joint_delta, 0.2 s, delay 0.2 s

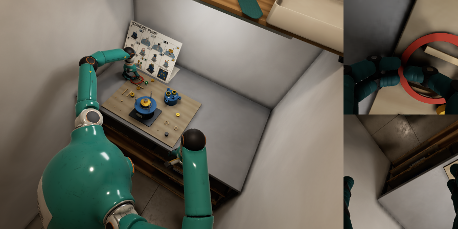R joints -5 140 77 104 -39 104 154, 325 -180 358, 0 0 -100, 0 100 0, 126, tips 0 -75 146, 12 74 147, -12 74 147. L joints 87 100 -86 66 -67 72 -57, 451 644 14, 1 -1 -100, 76 -65 1, 3, tips 0 12 129, 12 -8 130, -12 -8 130. Torso joints 400. Base. Camera 72 -377 1145, 36 45 -82, 87 -49 11

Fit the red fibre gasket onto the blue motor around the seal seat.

L520513516503488535504497t500497499i500502499m500503499 B500500500
